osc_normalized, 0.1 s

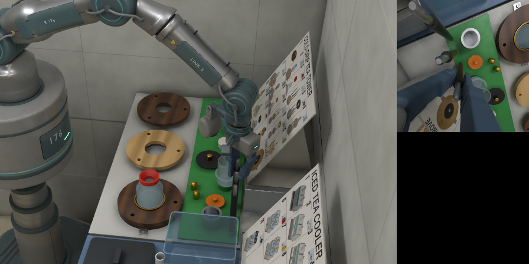R 714 36 143, 0 0 -100, -94 34 0, 17. Base. Camera 1070 -1076 1213, -30 72 -63, 92 40 2

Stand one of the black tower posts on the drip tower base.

[0.005, 0.003, 0.070, 0.000, 0.000, 0.000, 0.80, 0.000, 0.000, 0.000]
